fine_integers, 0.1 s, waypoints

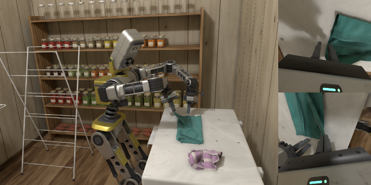R 374 113 919, 34 5 -94, -86 -39 -33, 2. L 462 190 888, -9 -6 -99, 15 -99 5, 23. Base. Camera 724 -1401 1535, -35 89 -30, 93 36 -4
37353,11300,91931,-24096,15839,-3718,181,46181,18964,88821,30753,2220,-1482,2269,0,0,0

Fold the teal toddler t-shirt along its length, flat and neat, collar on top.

38159,11908,92196,-24128,15888,-3641,181,49274,20044,90175,30301,2291,-994,2269,-2,5,-3
